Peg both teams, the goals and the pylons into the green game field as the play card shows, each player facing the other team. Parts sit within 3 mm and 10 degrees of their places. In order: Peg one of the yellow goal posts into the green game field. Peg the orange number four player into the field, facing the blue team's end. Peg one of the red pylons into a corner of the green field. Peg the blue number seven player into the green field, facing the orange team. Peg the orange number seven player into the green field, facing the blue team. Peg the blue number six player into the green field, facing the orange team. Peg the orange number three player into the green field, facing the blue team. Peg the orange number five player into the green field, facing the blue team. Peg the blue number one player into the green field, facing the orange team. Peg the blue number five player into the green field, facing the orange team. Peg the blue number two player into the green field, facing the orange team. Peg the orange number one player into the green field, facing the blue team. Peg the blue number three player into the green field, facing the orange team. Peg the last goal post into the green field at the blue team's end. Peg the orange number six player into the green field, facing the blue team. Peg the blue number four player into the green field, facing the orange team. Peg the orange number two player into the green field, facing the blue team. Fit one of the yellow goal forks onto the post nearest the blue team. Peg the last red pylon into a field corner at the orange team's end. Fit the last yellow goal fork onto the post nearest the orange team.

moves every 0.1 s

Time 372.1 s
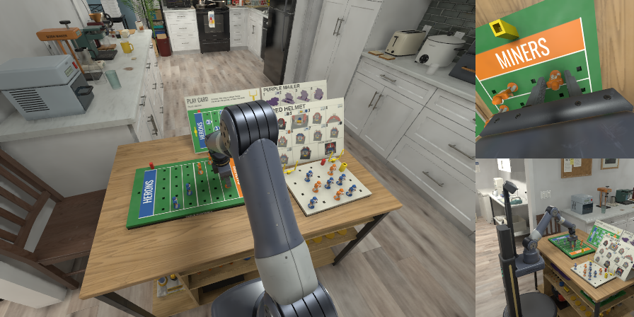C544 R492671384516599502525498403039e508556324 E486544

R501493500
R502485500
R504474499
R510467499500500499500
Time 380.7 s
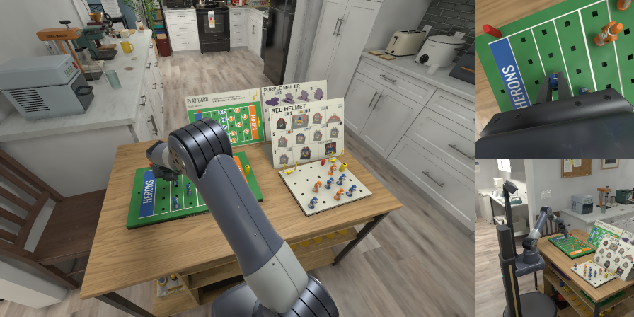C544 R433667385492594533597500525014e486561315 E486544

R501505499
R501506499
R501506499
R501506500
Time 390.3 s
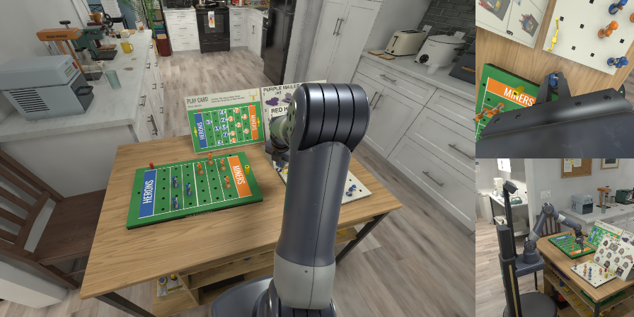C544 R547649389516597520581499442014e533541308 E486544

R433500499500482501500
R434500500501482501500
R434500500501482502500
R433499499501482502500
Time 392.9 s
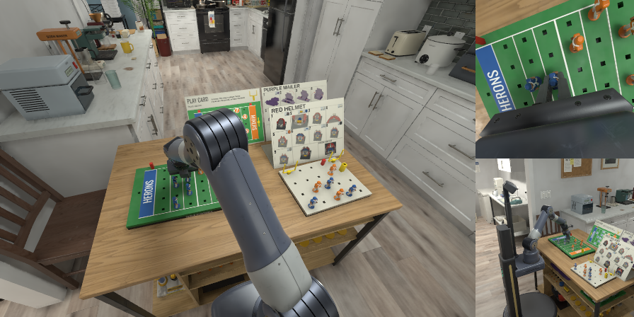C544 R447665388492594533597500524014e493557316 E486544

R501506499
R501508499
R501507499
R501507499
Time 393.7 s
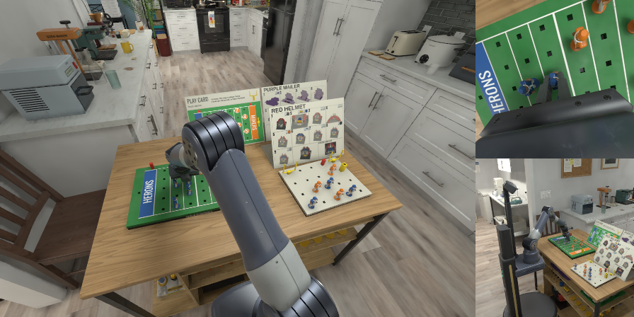C544 R447671388492594533597500524014e491559318 E486544

hold
R501500500501500500515
hold
hold
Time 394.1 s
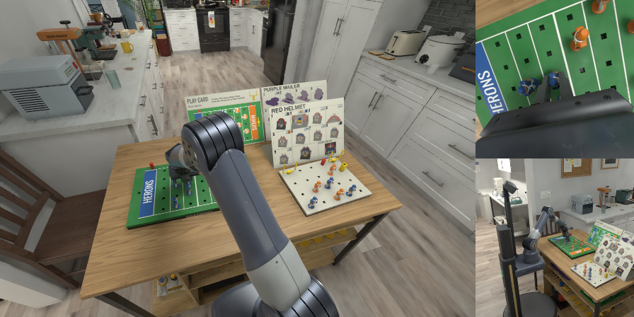C544 R447672388492594534597500524023e491560318 E486544

hold
hold
hold
R501493499
R501484499
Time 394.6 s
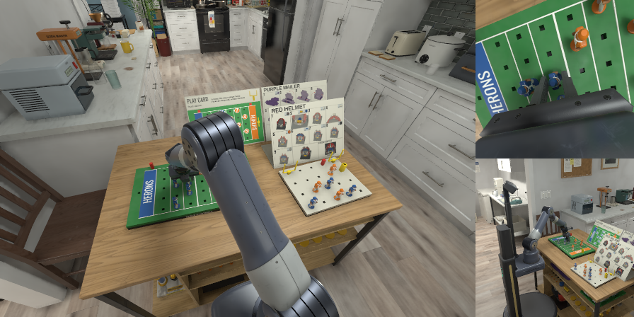C544 R447671388492594534597500524029e492559317 E486544

R501471499
R504462499
R521468495499499500500
R540479490498499500515
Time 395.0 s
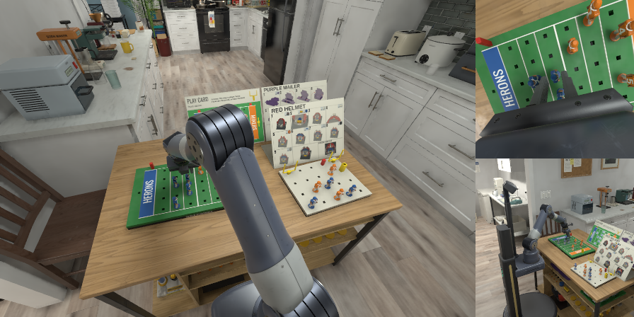C544 R448659388491594534597500525029e497552312 E486544

R555489488
R563496486498499499500
R566500485
R566500485498499499500
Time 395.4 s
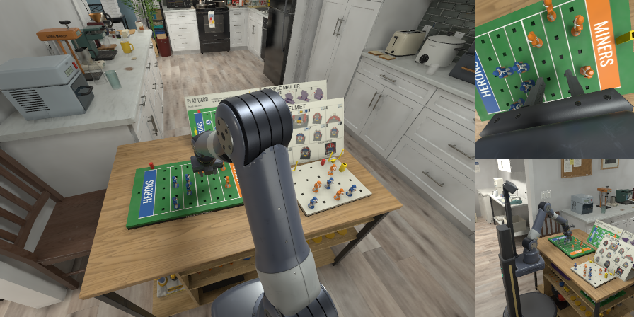C544 R472655382491595531596500526044e510543307 E486544

R565500485497499499500
R564500486497499498500
R566500486497499498500
R565500486497499499500
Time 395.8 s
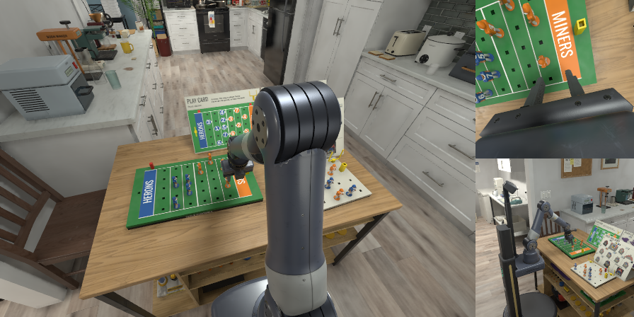C544 R503655376492596527596500528044e523538302 E486544

R565501485497499499500
R565501485497499498500
R565500486497499498500
R565500486497499498500
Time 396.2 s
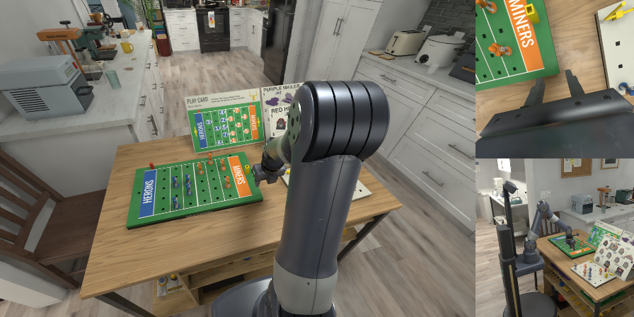C544 R531655370493597523595500530044e534536298 E486544

R565500486497499498500
R566500485497499498500
R566500486497499499500
R563501487498499499500
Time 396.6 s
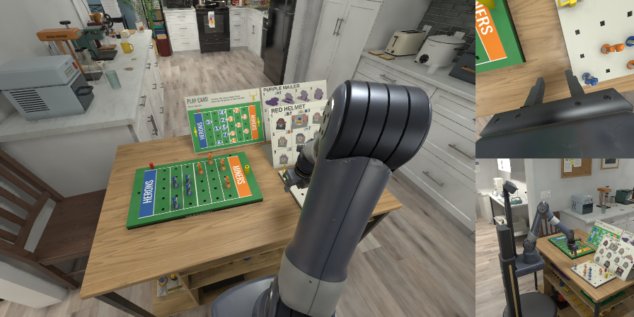C544 R559656363493598519595501532044e544536297 E486544

R556505488498499498500
R544508490
R528510495
R513510498499500499500
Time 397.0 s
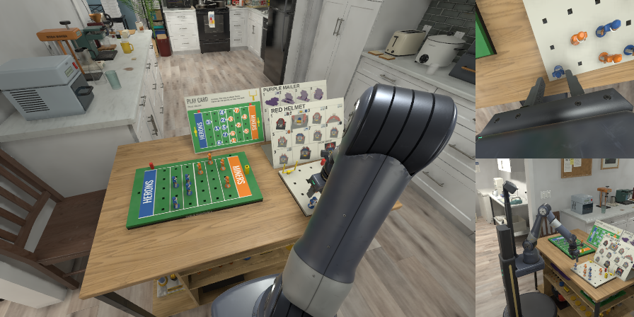C544 R577659359494598517595500533044e552538299 E486544

R504506500
hold
hold
hold
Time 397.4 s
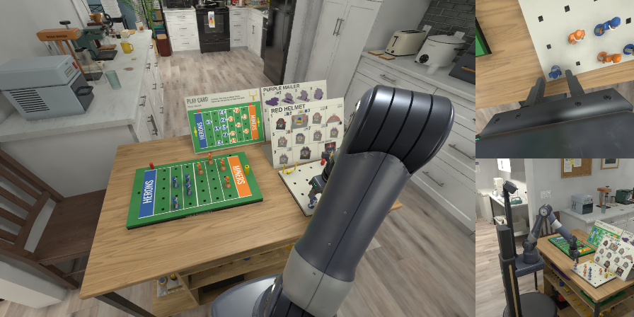C544 R578660359494598516595500533044e553539300 E486544

hold
hold
R499500500
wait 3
R500506500
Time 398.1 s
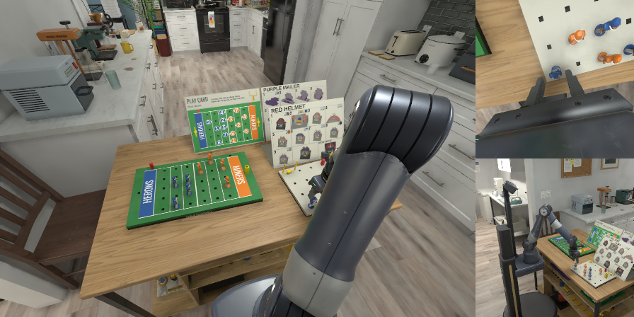C544 R578660360495598516595500533044e553539300 E486544

R500514500
R500520500
R500522500
R500518500
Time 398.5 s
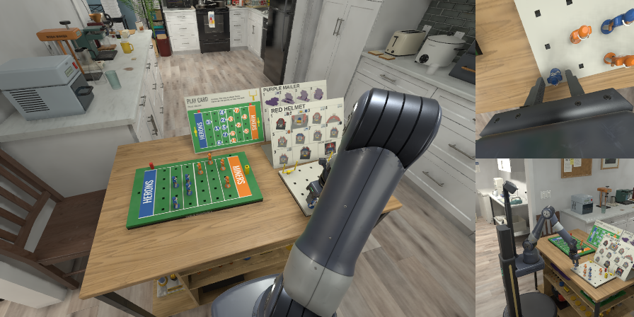C544 R578669360494599516595500533044e556542305 E486544

R499512500
R499505499
hold
hold
R500499500500500500460
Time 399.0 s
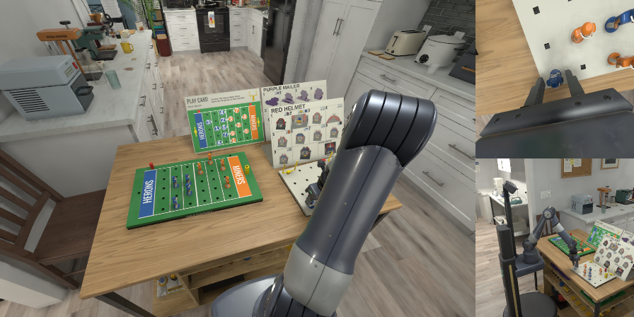C544 R578671360494598516595500533044e557544307 E486544

R500500500500500500460
R500500500500500500460
R500500499500500500465
hold
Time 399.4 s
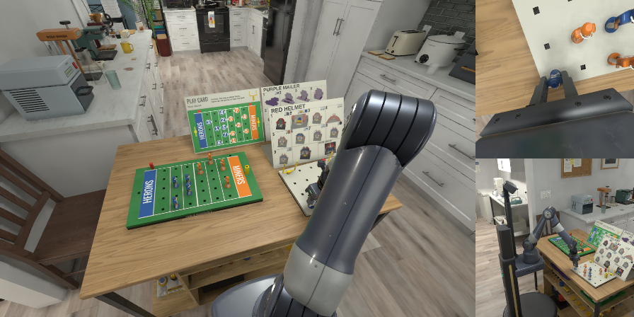C544 R578671360494599516595500533029e557544307 E486544

hold
R500499500
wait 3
R500496499
R500492499
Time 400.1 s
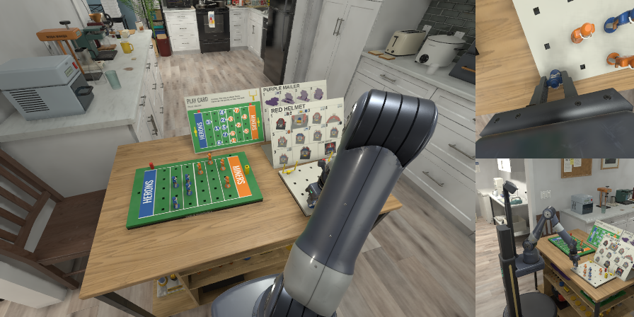C544 R578670360494598516595500533029e557544307 E486544

R500485499
R499477500
R494469501500497500500
R486464503500493500500
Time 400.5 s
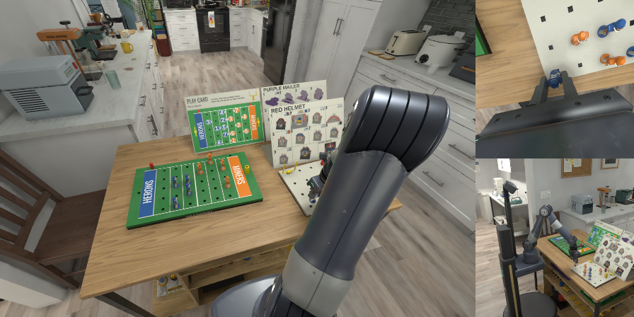C544 R576659360494598516593500535029e553540301 E486544

R470466509499490499500
R455472514499488499500
R445480516499485499500
R441488517499483500500
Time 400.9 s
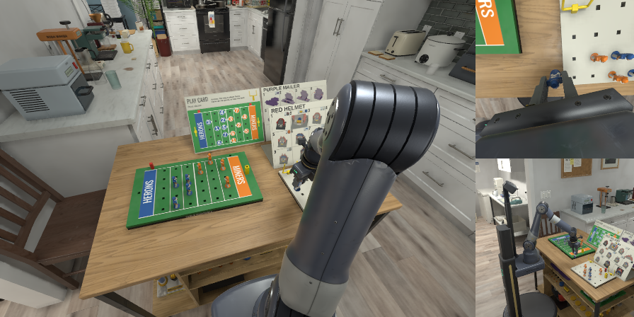C544 R557648366493599514585498553029e543535296 E486544

R438494519499482500500
R438498519499481500500
R437499518499480500500
R438500519499480500500
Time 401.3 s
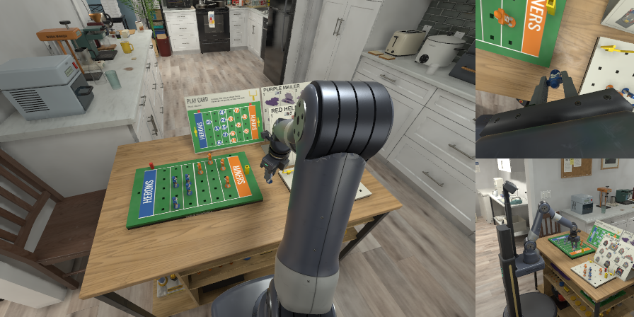C544 R533647373492599510569499572029e535537300 E486544

R438500519499479501500
R438500519499479501500
R437500519500478501500
R438500518500479501500
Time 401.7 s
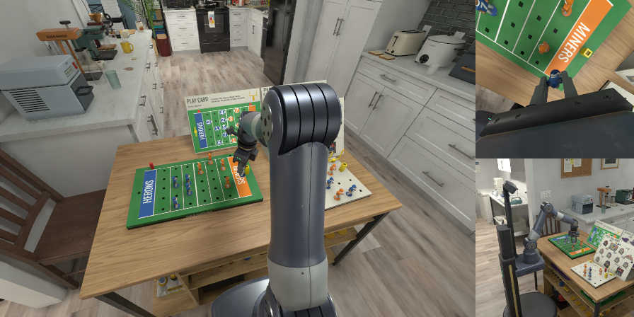C544 R503647382489599505539500592029e525541308 E486544

R439500518500479502500
R438500519500479502500
R438500519500480502500
R439500518500481502500
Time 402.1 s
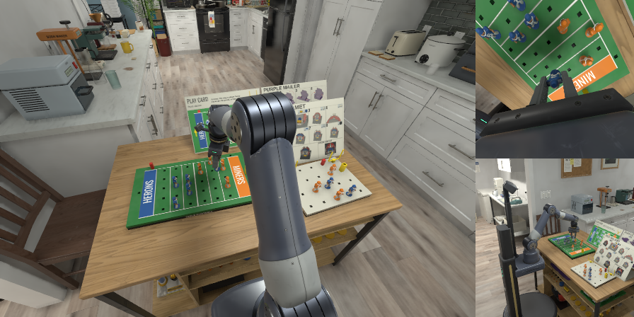C544 R476647390486599500510501600029e513549318 E486544

R439502518501482502500
R440506518501483502500
R443514517501485502500
R449521516500486502500
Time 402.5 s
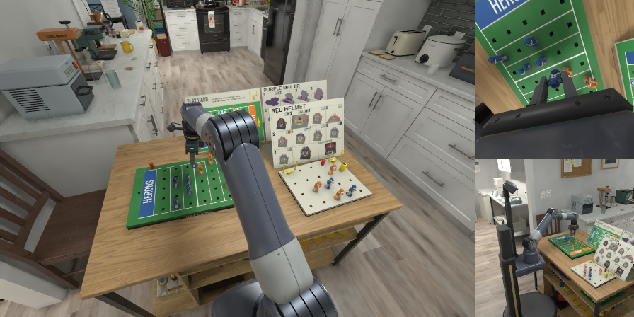C544 R451652398485599497485501599029e500564327 E486544

R464527511500489502500
R481528506501493502500
R493521502501496502500
R499513501
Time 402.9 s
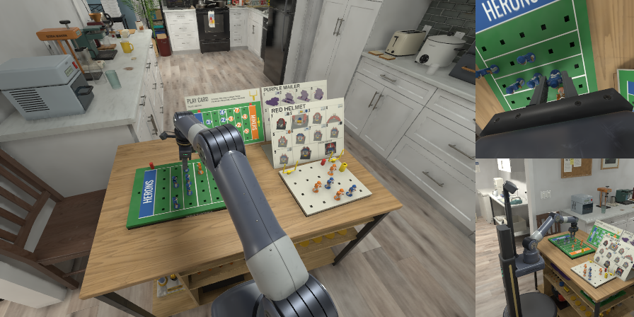C544 R443663400483598495475500597029e493576333 E486544

R501506500
hold
hold
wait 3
R502499500
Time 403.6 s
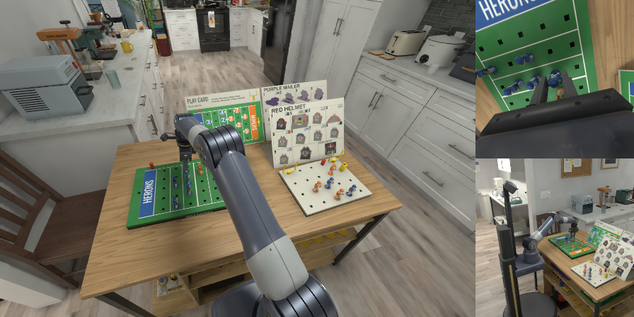C544 R443664400483598495475500597029e493577333 E486544

R503499499
hold
hold
hold
R501503500
